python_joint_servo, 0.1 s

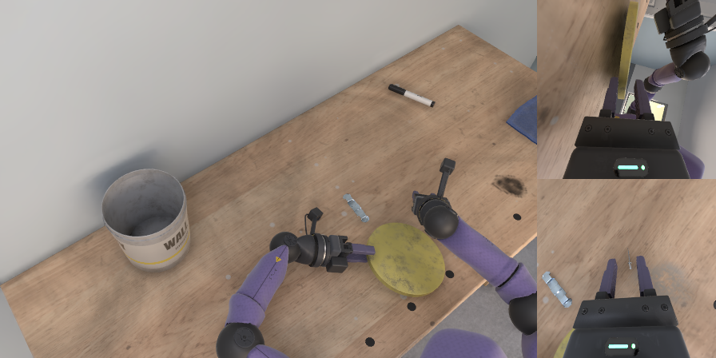R joints 108 0 -83 55 48 -72 -119, 595 23 49, 78 -3 -63, -4 -100 0, 28. L joints 126 67 -121 91 -5 56 1, 431 155 48, 20 -94 -28, 6 -28 96, 23. Torso joints 194. Camera -73 296 957, 59 8 -80, 13 -99 0
right.servo_j([1.892, 0.002, -1.455, 0.952, 0.844, -1.253, -2.079])
right.gripper.move(0.028)
left.servo_j([2.197, 1.173, -2.110, 1.594, -0.094, 0.984, 0.022])
left.gripper.move(0.023)
torso.move(0.194)

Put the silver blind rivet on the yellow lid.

right.servo_j([1.892, 0.001, -1.455, 0.951, 0.844, -1.252, -2.080])
left.servo_j([2.210, 1.169, -2.119, 1.597, -0.115, 0.981, 0.039])
